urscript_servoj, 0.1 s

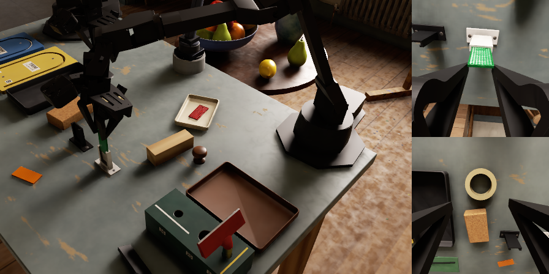R joints 61 25 71 2 86 62, 283 -52 143, -5 0 -100, 2 100 0, 66. L joints 41 29 72 -4 69 35, 469 135 107, 18 -6 -98, 12 99 -4, 27. Camera 847 665 641, -62 -43 -65, -60 80 5
servoj([1.0631, 0.4337, 1.2335, 0.0400, 1.4977, 1.0780]) # right
rq_move(0) # right
servoj([0.7128, 0.5050, 1.2490, -0.0722, 1.2116, 0.6187]) # left
rq_move(150) # left

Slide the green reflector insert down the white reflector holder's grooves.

servoj([0.7299, 0.5335, 1.2147, -0.1087, 1.2478, 0.6383]) # left
rq_move(161) # left
